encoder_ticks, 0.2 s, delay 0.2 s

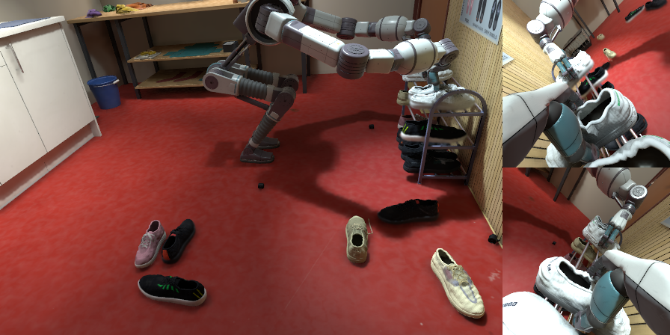R joints 114 37 -71 69 102 -64 -70, 952 -166 444, 15 1 -99, 2 100 1, 80, tips 22 10 153, 30 109 154, 6 110 155. L joints 109 32 -59 67 94 -69 -72, 965 136 447, 18 -3 -98, 2 100 -3, 72, tips 22 -10 153, 30 -102 155, 5 -103 155. Torso joints 50. Base. Camera 460 -1983 1109, -22 83 -51, 97 20 -11
3347,2468,1239,2836,3214,1324,1248,80,22,10,153,30,109,154,6,110,155,3283,2409,1378,2814,3114,1265,1230,72,22,-10,153,30,-102,155,5,-103,155,50,0,0,2048

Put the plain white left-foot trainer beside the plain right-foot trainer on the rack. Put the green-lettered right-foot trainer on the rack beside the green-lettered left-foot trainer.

3346,2469,1239,2837,3213,1325,1248,102,21,-7,152,30,115,155,5,117,154,3282,2410,1378,2814,3113,1266,1229,91,21,-1,153,30,-114,154,5,-113,155,50,0,0,2048
